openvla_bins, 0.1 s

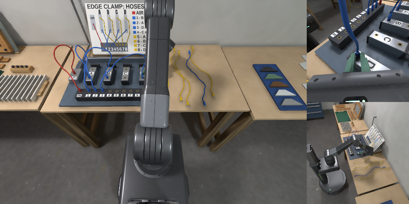R -58 -169 879, -64 76 13, -65 -62 43, 12. Base. Head 0 55. Camera 1514, 0 -57 -82

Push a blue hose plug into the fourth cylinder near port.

128 128 129 128 128 128 1 128 128 128 128 128
